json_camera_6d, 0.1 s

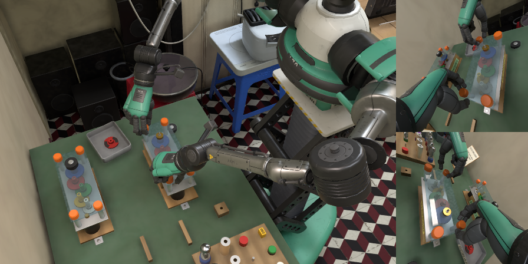R -161 -17 1234, 0 64 77, -30 74 -61, 22, tips 16 30 123, 23 66 125, 6 67 125, -10 40 63, -21 39 58. L -77 127 1115, 1 63 78, 92 29 -25, 27, tips 15 -25 124, 24 -67 125, 6 -68 125, -10 -40 66, -21 -39 59. Base. Camera 1085, 0 -63 -77
{"right": {"position": [-0.161, -0.017, 1.234], "rotation": [0.955, 0.227, -0.192, -0.297, 0.737, -0.608], "gripper": 0.022, "thumb": [0.016, 0.030, 0.123], "index": [0.023, 0.066, 0.125], "middle": [0.006, 0.067, 0.125], "ring": [-0.010, 0.040, 0.063], "little": [-0.021, 0.039, 0.058]}, "left": {"position": [-0.077, 0.127, 1.115], "rotation": [0.381, -0.721, 0.579, 0.924, 0.290, -0.248], "gripper": 0.027, "thumb": [0.015, -0.025, 0.124], "index": [0.024, -0.067, 0.125], "middle": [0.006, -0.068, 0.125], "ring": [-0.010, -0.040, 0.066], "little": [-0.021, -0.039, 0.059]}, "base": [0.000, 0.000, 0.000]}

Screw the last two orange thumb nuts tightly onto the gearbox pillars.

{"right": {"position": [-0.162, -0.017, 1.235], "rotation": [1.000, 0.023, -0.022, -0.031, 0.774, -0.632], "gripper": 0.029, "thumb": [0.015, 0.025, 0.125], "index": [0.024, 0.068, 0.126], "middle": [0.006, 0.069, 0.126], "ring": [-0.010, 0.040, 0.065], "little": [-0.021, 0.039, 0.059]}, "left": {"position": [-0.078, 0.129, 1.116], "rotation": [0.112, -0.769, 0.629, 0.994, 0.081, -0.078], "gripper": 0.028, "thumb": [0.015, -0.025, 0.124], "index": [0.024, -0.068, 0.125], "middle": [0.006, -0.068, 0.125], "ring": [-0.010, -0.040, 0.066], "little": [-0.021, -0.039, 0.059]}, "base": [0.000, 0.000, 0.000]}
